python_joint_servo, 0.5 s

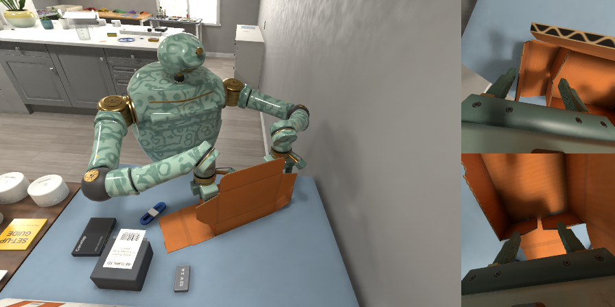R joints 93 22 -75 104 127 -128 39, 483 -57 84, 1 1 -100, 100 -7 1, 69. L joints 92 44 -69 108 128 -132 105, 521 218 105, 8 6 -99, -7 -100 -6, 80. Torso joints 209. Base. Camera 922 -243 690, -66 41 -63, 49 87 5
right.servo_j([1.616, 0.378, -1.311, 1.811, 2.215, -2.233, 0.688])
right.gripper.move(0.069)
left.servo_j([1.603, 0.771, -1.210, 1.891, 2.229, -2.308, 1.830])
left.gripper.move(0.080)
torso.move(0.209)
base.move(0.000, 0.000, 0.000)

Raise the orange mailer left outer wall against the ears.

right.servo_j([1.592, 0.378, -1.313, 1.797, 2.195, -2.232, 0.672])
right.gripper.move(0.070)
left.servo_j([1.101, 0.953, -0.720, 1.817, 2.115, -1.796, 1.199])
left.gripper.move(0.093)
torso.move(0.207)
